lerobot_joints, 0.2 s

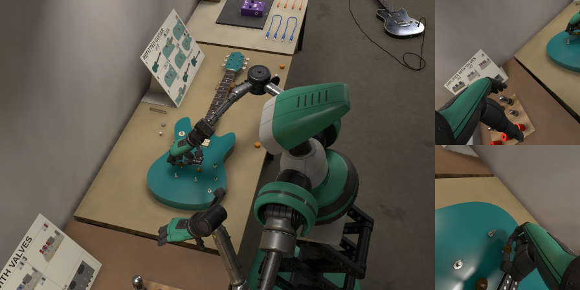R joints 111 33 -96 108 61 -68 63, 551 3 58, 1 -1 -100, 94 34 0, 5, tips 17 32 106, 18 61 108, 7 44 65, -10 42 58, -22 41 53. L joints 0 70 73 128 92 -113 20, 337 415 258, 0 0 -100, -100 0 0, 96, tips 15 12 123, 21 -106 124, 4 -106 125, -13 -107 122, -28 -104 102. Torso joints 143. Base. Camera -24 992 1400, 26 -62 -74, -93 -36 -3
{"right_j1.pos": 111.1, "right_j2.pos": 32.6, "right_j3.pos": -95.5, "right_j4.pos": 108.4, "right_j5.pos": 60.9, "right_j6.pos": -67.5, "right_j7.pos": 63.2, "right_grip.pos": 6, "right_thumb_x.pos": 17.5, "right_thumb_y.pos": 31.8, "right_thumb_z.pos": 106.5, "right_index_x.pos": 18.1, "right_index_y.pos": 60.6, "right_index_z.pos": 108.0, "right_middle_x.pos": 6.6, "right_middle_y.pos": 43.9, "right_middle_z.pos": 64.9, "right_ring_x.pos": -9.7, "right_ring_y.pos": 41.8, "right_ring_z.pos": 58.4, "right_little_x.pos": -21.7, "right_little_y.pos": 40.7, "right_little_z.pos": 52.6, "left_j1.pos": 0.1, "left_j2.pos": 70.0, "left_j3.pos": 73.1, "left_j4.pos": 127.6, "left_j5.pos": 91.9, "left_j6.pos": -112.7, "left_j7.pos": 19.8, "left_grip.pos": 100, "left_thumb_x.pos": 15.0, "left_thumb_y.pos": 12.0, "left_thumb_z.pos": 123.1, "left_index_x.pos": 21.1, "left_index_y.pos": -105.7, "left_index_z.pos": 124.2, "left_middle_x.pos": 4.0, "left_middle_y.pos": -106.2, "left_middle_z.pos": 125.3, "left_ring_x.pos": -12.5, "left_ring_y.pos": -106.9, "left_ring_z.pos": 121.5, "left_little_x.pos": -28.2, "left_little_y.pos": -104.4, "left_little_z.pos": 102.2, "t1.pos": 142.9, "forward.pos": 0.0, "left.pos": 0.0, "turn_left.pos": 0.0}

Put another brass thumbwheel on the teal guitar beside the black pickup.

{"right_j1.pos": 110.7, "right_j2.pos": 32.7, "right_j3.pos": -95.8, "right_j4.pos": 108.6, "right_j5.pos": 60.2, "right_j6.pos": -67.3, "right_j7.pos": 63.5, "right_grip.pos": 0, "right_thumb_x.pos": 17.1, "right_thumb_y.pos": 33.8, "right_thumb_z.pos": 105.4, "right_index_x.pos": 19.0, "right_index_y.pos": 55.7, "right_index_z.pos": 105.8, "right_middle_x.pos": 6.6, "right_middle_y.pos": 43.9, "right_middle_z.pos": 64.9, "right_ring_x.pos": -9.7, "right_ring_y.pos": 41.9, "right_ring_z.pos": 58.3, "right_little_x.pos": -21.5, "right_little_y.pos": 40.7, "right_little_z.pos": 52.5, "left_j1.pos": 0.1, "left_j2.pos": 70.0, "left_j3.pos": 73.1, "left_j4.pos": 127.6, "left_j5.pos": 91.9, "left_j6.pos": -112.7, "left_j7.pos": 19.8, "left_grip.pos": 100, "left_thumb_x.pos": 15.0, "left_thumb_y.pos": 12.0, "left_thumb_z.pos": 123.1, "left_index_x.pos": 21.1, "left_index_y.pos": -105.7, "left_index_z.pos": 124.2, "left_middle_x.pos": 4.0, "left_middle_y.pos": -106.2, "left_middle_z.pos": 125.3, "left_ring_x.pos": -12.5, "left_ring_y.pos": -106.9, "left_ring_z.pos": 121.5, "left_little_x.pos": -28.1, "left_little_y.pos": -104.4, "left_little_z.pos": 102.2, "t1.pos": 142.9, "forward.pos": 0.0, "left.pos": 0.0, "turn_left.pos": 0.0}
